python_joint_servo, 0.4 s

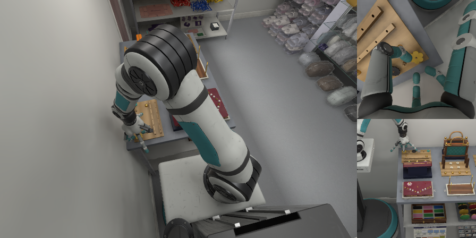R joints -43 33 117 -1 30 -48, 396 316 49, 0 -1 -100, -3 100 -1, 40, tips 0 -28 133, 112 -36 130, 16 22 132, -17 23 132, -112 -37 130. Torso joints 755. Base. Head -12 60. Camera 7 176 824, 49 -10 -87, -21 -98 0
arm.servo_j([-0.756, 0.585, 2.043, -0.015, 0.518, -0.834])
arm.gripper.move(0.040)
arm.move_thumb(0.000, -0.028, 0.133)
arm.move_index(0.112, -0.036, 0.130)
arm.move_middle(0.016, 0.022, 0.132)
arm.move_ring(-0.017, 0.023, 0.132)
arm.move_little(-0.112, -0.037, 0.130)
torso.move(0.755)
base.move(0.000, 0.000, 0.000)
head.move(-0.207, 1.048)

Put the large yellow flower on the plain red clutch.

arm.servo_j([-0.756, 0.606, 2.039, -0.004, 0.494, -0.844])
arm.move_index(0.113, -0.037, 0.129)
arm.move_little(-0.112, -0.037, 0.129)
